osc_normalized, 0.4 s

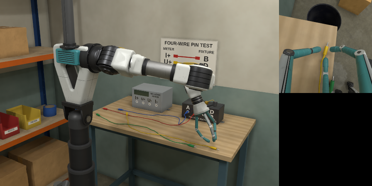R 387 -575 53, -7 -46 -88, -94 32 -10, 28, tips 0 -20 200, 17 10 199, -18 11 199. Base. Camera -990 -990 716, 81 51 -28, 53 -85 0

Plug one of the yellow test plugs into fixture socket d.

[-0.038, -0.003, -0.163, 0.002, 0.000, 0.013, 0.68, 0.000, 0.000, 0.000, 0.000, 0.000, 0.000, 0.000, 0.000, 0.000, 0.000, 0.000, 0.000]
